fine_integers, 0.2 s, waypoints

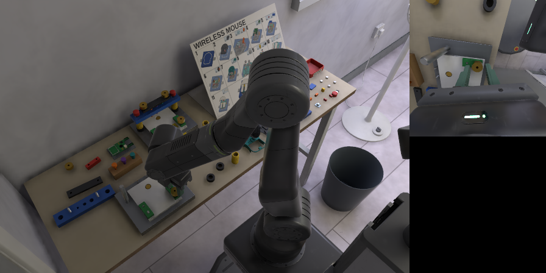R 346 169 73, 0 0 -100, -97 -23 0, 36. Base. Camera -125 396 945, 51 -38 -77, -62 -79 -2
34645,16865,7264,-24599,19534,28,3577,0,0,0

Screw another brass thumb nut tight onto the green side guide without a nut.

35031,14861,8737,-25034,18989,24,3577,9,-9,-2
